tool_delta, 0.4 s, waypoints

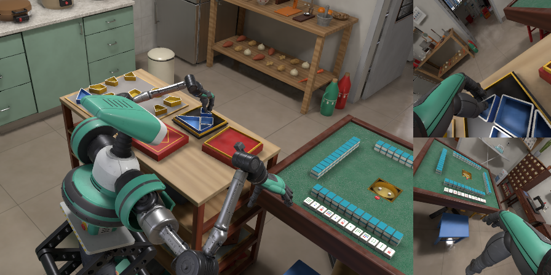R 252 935 967, 0 100 1, 96 0 27, 96, tips 15 -12 123, 21 106 124, 4 106 125, -13 107 122, -28 104 102. L 70 1130 1798, 2 100 3, -69 3 -73, 0, tips 15 -41 124, 24 -54 126, 6 -55 125, -10 -43 56, -22 -41 51. Base. Camera 1194, 4 58 81, 100 -6 0

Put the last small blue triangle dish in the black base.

R500500500 L501501518500500500500t502483494i498509496m500507497r500500500l501501501
